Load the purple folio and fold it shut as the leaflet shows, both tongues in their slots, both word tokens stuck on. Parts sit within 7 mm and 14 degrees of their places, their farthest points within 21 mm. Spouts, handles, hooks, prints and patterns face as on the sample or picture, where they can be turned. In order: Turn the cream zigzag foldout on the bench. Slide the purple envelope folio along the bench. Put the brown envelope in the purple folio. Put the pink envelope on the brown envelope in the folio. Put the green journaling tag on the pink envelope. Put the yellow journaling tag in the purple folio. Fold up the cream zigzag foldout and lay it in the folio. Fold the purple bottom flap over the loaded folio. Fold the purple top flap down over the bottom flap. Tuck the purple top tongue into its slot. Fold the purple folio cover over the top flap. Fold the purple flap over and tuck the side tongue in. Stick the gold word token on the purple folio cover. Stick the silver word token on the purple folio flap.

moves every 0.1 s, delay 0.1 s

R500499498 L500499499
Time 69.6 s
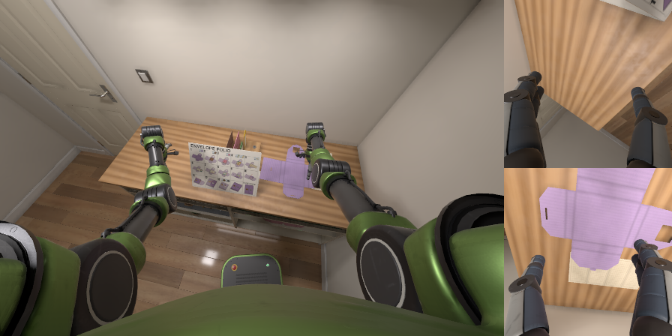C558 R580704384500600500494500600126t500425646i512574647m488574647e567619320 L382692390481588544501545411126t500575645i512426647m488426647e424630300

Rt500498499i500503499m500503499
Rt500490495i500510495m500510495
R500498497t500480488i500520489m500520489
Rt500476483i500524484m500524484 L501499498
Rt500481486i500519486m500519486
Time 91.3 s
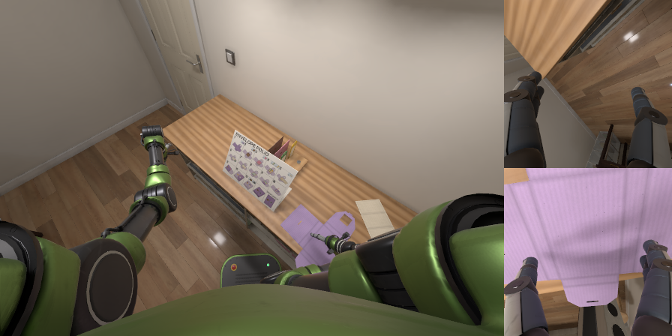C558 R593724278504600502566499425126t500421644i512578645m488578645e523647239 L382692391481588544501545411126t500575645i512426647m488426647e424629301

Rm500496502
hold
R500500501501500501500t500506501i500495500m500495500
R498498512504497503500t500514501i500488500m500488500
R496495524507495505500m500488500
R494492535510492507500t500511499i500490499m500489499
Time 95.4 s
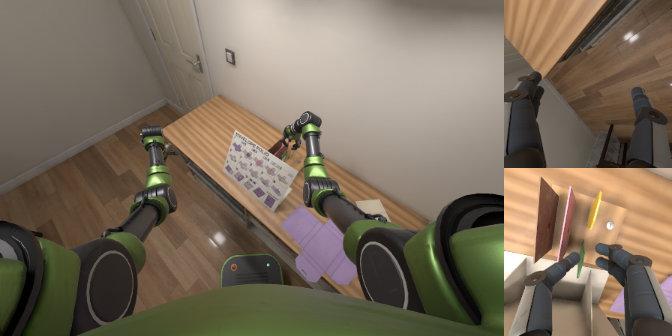C558 R557686408512599510593492464021t500480645i512519646m488518646e561632309 L382692390481588544501545411126t500575645i512426647m488426647e424630300

hold
B501501499
B506507492
B515519480
B524530468
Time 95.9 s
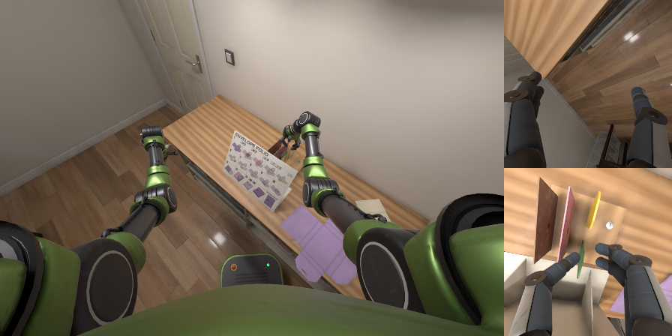C558 R556686408512599510593493463021t500480645i512519646m488518646e559631311 L382691391481588544501545411126t500575645i512426647m488426647e422630304

B531538461
B533540459
B530536462
B523527471
B512515484
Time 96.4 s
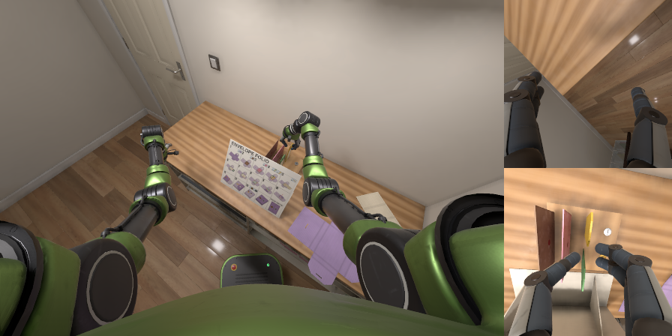C558 R558687407513599509593492463021t500480645i512519646m488518646e563631308 L384693390482588543502544410126t500575645i512426647m488426647e426630300

B505507492
B507512487
B516525476
B524537466
B529544462
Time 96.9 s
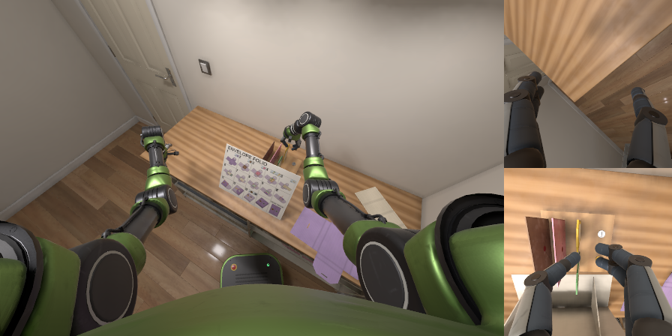C557 R555686409511599510593494463021t500480645i512519646m488518646e556632312 L380690391480587545501546411126t500575645i512426647m488426647e420630303

B529544462
B524536468
B515523478
B506510490
B504508491
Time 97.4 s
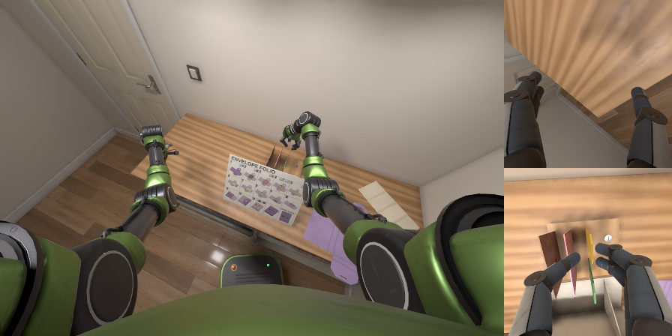C558 R559687406513599509593491463021t500480645i512519646m488518646e565632305 L385693389482588543502544410126t500575645i512426647m488426647e429630297

B509519481
B516534468
B522544461
B524547459
B522544463
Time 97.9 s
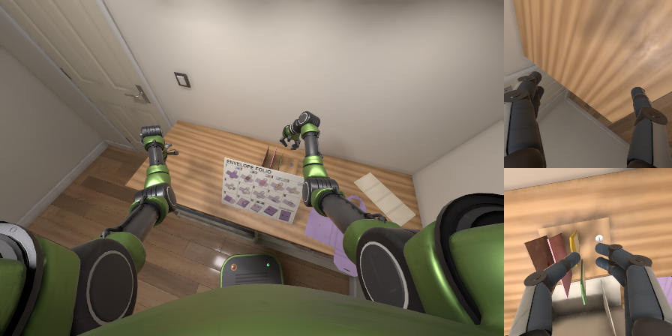C558 R555686409512599510593493463021t500480645i512519646m488518646e557631311 L380691391481588544501545411126t500575645i512426647m488426647e420629305

B517534470
B510519482
hold
hold
hold
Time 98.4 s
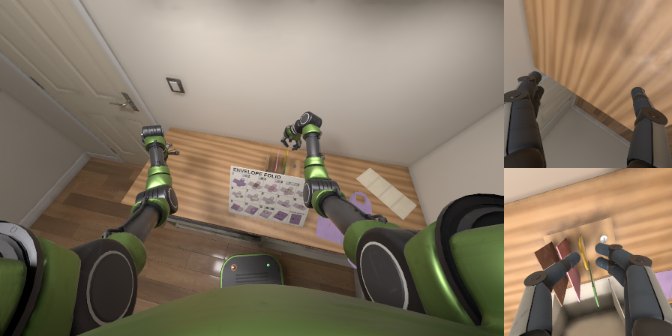C558 R558686407512599509593492463021t500480645i512519646m488518646e563632307 L384692389481588544501545411126t500575645i512426647m488426647e426631298

hold
hold
hold
hold
hold
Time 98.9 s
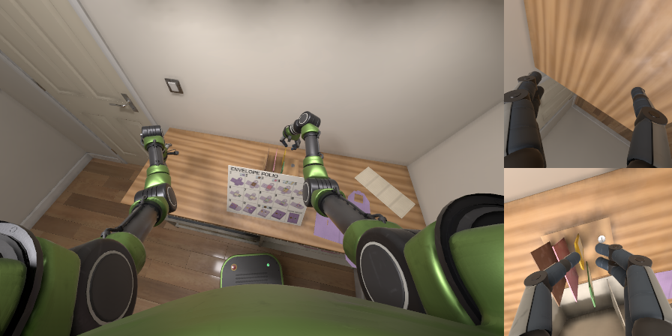C558 R557687408512599509593492463021t500480645i512519646m488518646e562631309 L383692390481588544502545411126t500575645i512426647m488426647e425630300

hold
hold
hold
hold
R489491506501502501500
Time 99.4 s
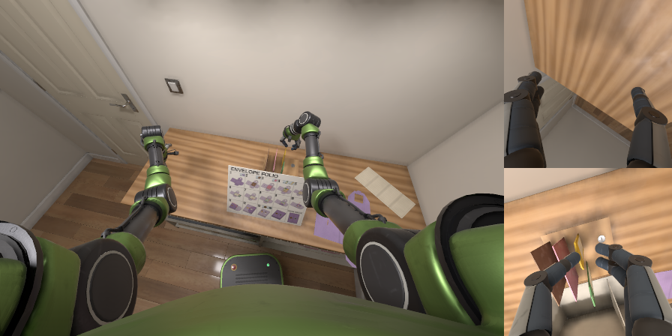C558 R557686408512599510593492463021t500480645i512519646m488518646e560632309 L382692390481588544501545411126t500575645i512426647m488426647e423630301

R478485510501503502500
R459488504499499502500
R444500493496493502500
R437516479493488501500
R441527471491488499500
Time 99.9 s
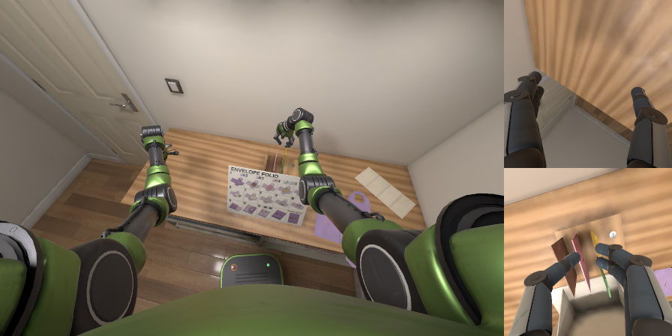C558 R545684409510599508593494464021t500480645i512519646m488518646e556630311 L382692390481588544501545411126t500575645i512426647m488426647e424630300

R455528471491490499500
R470523477493493499500
R484514485496496499500
R492507491
R497502495499499500500
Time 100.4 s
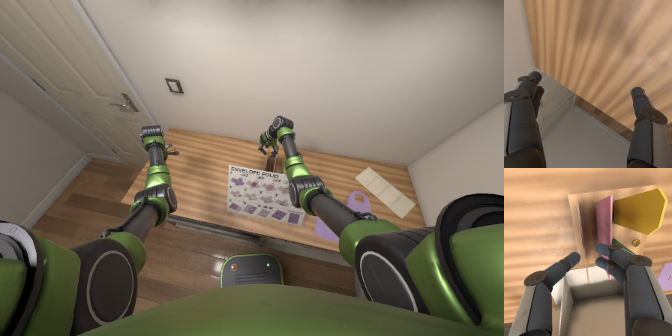C558 R526694399511599498597489479021t500480645i512519646m488518646e548631309 L382692390481588544501545411126t500575645i512426647m488426647e424630300

hold
hold
hold
hold
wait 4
R502505499
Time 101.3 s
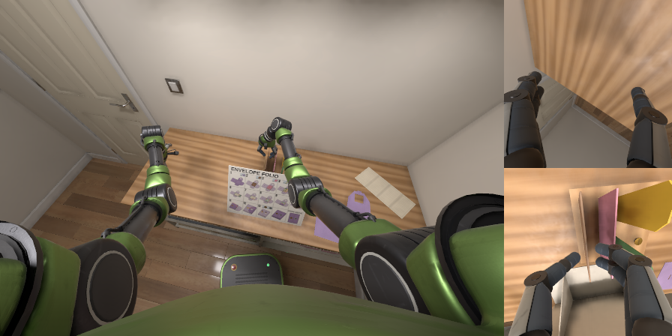C558 R525695398511599498597489479021t500480645i512519646m488518646e548630310 L382692390481588544501545411126t500575645i512426647m488426647e424630300

R502512499
R502516498
R502516498
R501514498
R501513499
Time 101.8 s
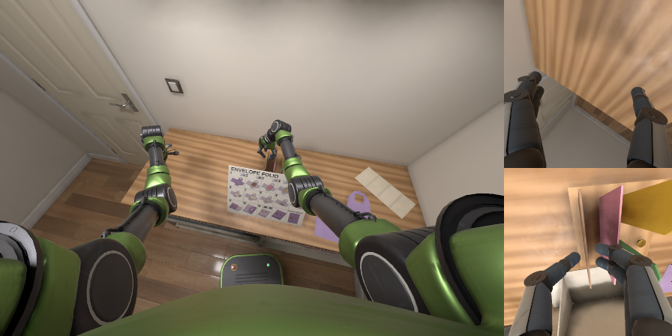C558 R525700398511599497597489479021t500480645i512519646m488518646e548630310 L382692390481588544501545411126t500575645i512426647m488426647e424630300

R501508499
hold
hold
Rt500504500i500496500m500496500
Rt500505500i500495500
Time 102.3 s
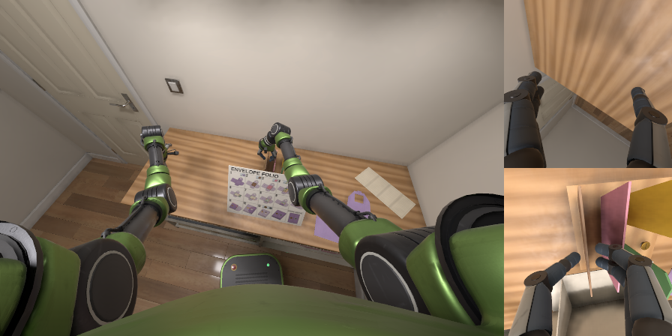C558 R525703398511599498597489479021t500480645i512519647m488518646e548629311 L382692390481588544501545411126t500575645i512426647m488426647e424630300

Rt500505500i500495500m500496500
Rt500505500i500495500m500495500
Rt500505500i500495500
Rt500505500i500495500m500495500
Rt500505500i500495500m500495500
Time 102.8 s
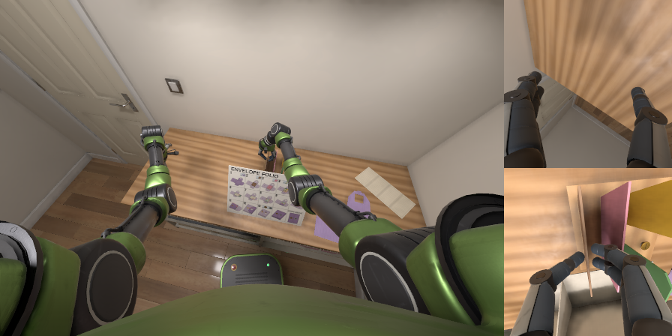C558 R525703398511599498597489479007t500488645i512511647m488512646e548629311 L382692390481588544501545411126t500575645i512426647m488426647e424630300

Rt500505500i500495500m500495500
Rt500505500i500495500m500495500
Rt500501499i500499499m500499499
Rt500507496i500494497m500495497
Rt500513493i500490495m500491495
Rt500516492i500488494m500488495
Ri500488494
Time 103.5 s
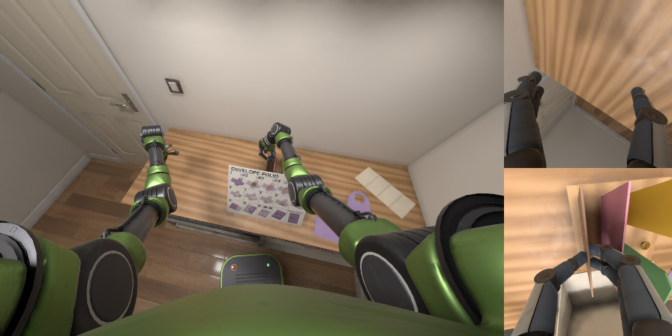C558 R525703398511599498597489479000t500492645i512508646m488508646e548629311 L382692390481588544501545411126t500575645i512426647m488426647e424630300

Rt500514493
hold
R500498498
R500490498
R500479499
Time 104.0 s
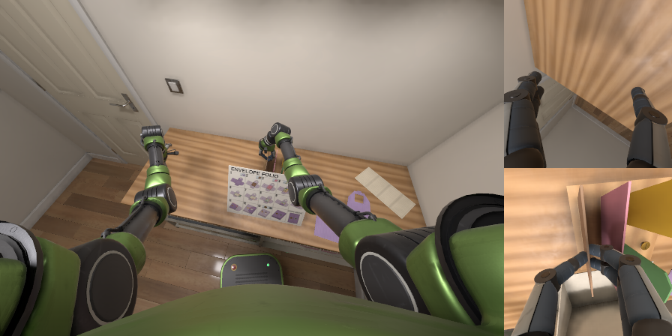C558 R525703398511599498597489479000t500493645i512507646m488507646e548629311 L382692390481588544501545411126t500575645i512426647m488426647e424630300

R500468500500499500500
R498461502501496501500
R494463508502488502500
R490467514503480504500
R487471519505474506500
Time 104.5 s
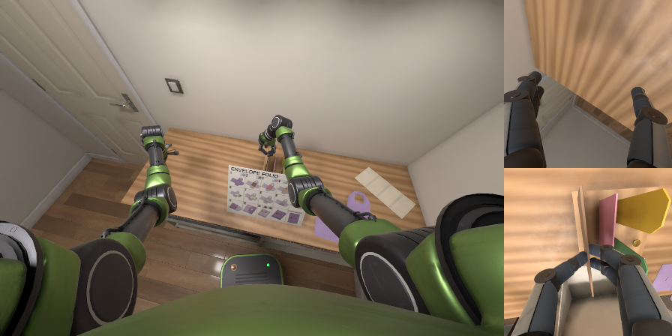C558 R524689400510600500599490488000t500493645i512507646m488508646e548628313 L382692390481588544501545411126t500575645i512426647m488426647e424630300

R488473521506471507500
R490474522508470508500
R494474521509470509500
R498474520511470509500
R502475519512471510500
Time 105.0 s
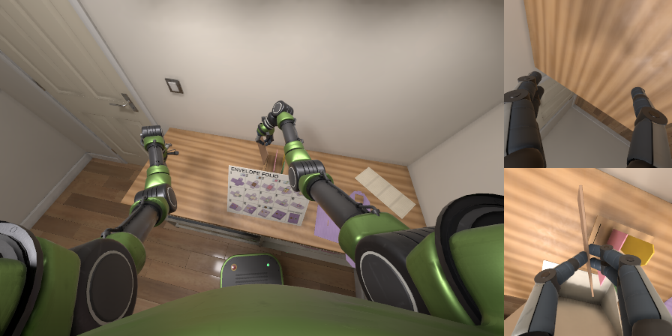C558 R519678410496599513595500531000t500493645i512507646m488508646e549617322 L382692390481588544501545411126t500575645i512426647m488426647e424630300

R508478517513472510500
R514480516514472511500
R520482515516473511500
R527484513518474511500
R534487510519476510500
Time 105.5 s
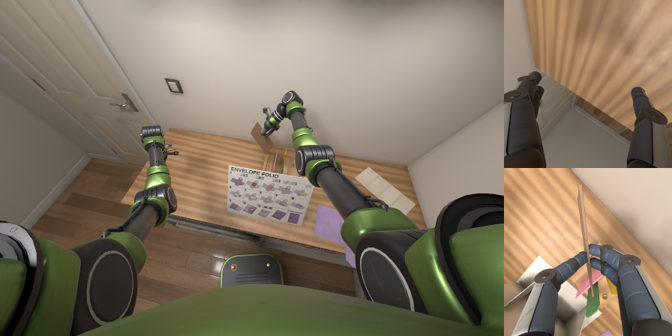C558 R523669419472592527573503568000t500493645i512507646m488508646e555607329 L382692390481588544501545411126t500575645i512426647m488426647e424630300

R542490507520476510500
R551494501521477510500
R559497497523478509500
R566502489523480508500
R570506484524481507500
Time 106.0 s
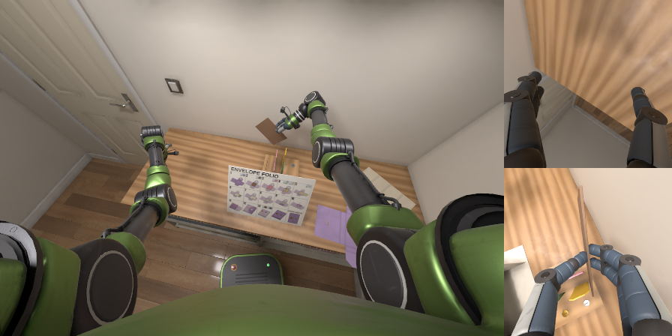C558 R543666422448576540546486588000t500493645i512507646m488508646e570604330 L382692390481588544501545411126t500575645i512426647m488426647e424630300

R572509477523483505500
R571512472522484504500
R569514468520486502500
R566516464519487501500
R563517460518488500500
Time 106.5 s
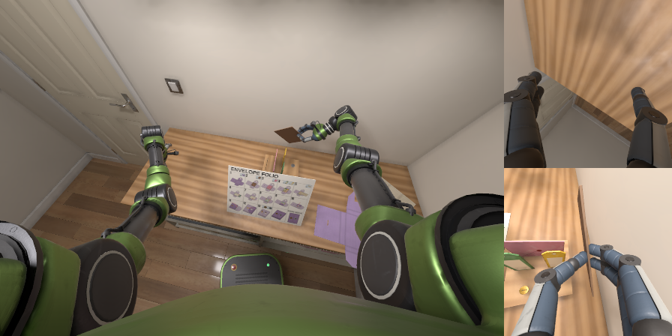C558 R571670414433558546528462588000t500493645i512507646m488508646e585607324 L382692390481588544501545411126t500575645i512426647m488426647e424630300

R560518456517488499500
R558518453516489498500
R555519450516489498500
R553520448515489497500
R550520446514489496500
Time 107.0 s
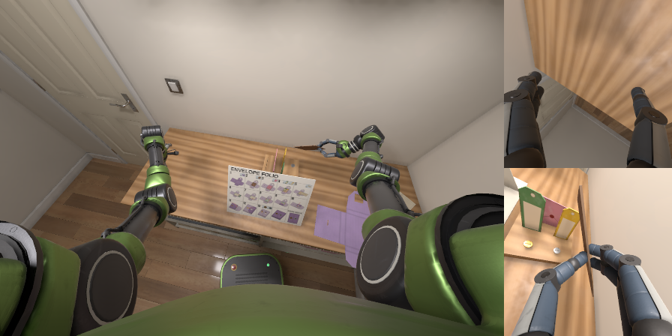C558 R600680393424545547511438577000t500493645i512507646m488508646e600614311 L382692390481588544501545411126t500575645i512426647m488426647e423630300

R547521444514490495500
R544521442513490495500
R542521440513490495500
R540520439512489494500m500488494
R537521437512489493500
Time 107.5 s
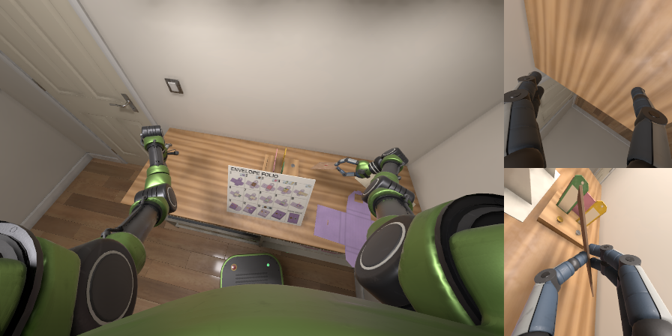C558 R621690369420541544495423563000t500493645i512507646m488508646e608621297 L382692390481588544501545411126t500575645i512426647m488426647e423630300

R534520436512489493500
R532520434511489492500
R530520433511489492500
R529519432510489491500
R527518432510488490500
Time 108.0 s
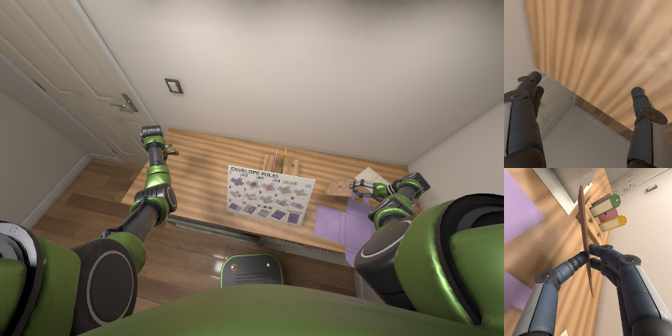C558 R635698343418542539479415548000t500493645i512507646m488507646e610628285 L382692390481588544501545411126t500575645i512426647m488426647e423630301

R526517431509488489500
R524516431509487488500
R524514431509487487500
R522512434508487487500
R518509445506489488500
